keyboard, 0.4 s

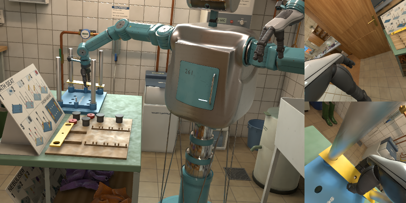R -371 536 1781, 10 94 -33, 3 33 94, 26, tips 15 25 124, 21 65 124, 4 66 125. L 360 136 883, -1 100 0, 81 1 58, 96, tips 15 12 123, 21 -106 124, 4 -106 125. Base. Camera 610, 2 33 94, 100 -8 0

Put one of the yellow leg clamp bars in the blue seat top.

R> f11 x14 thumb 0 1 0 middle 0 -1 0
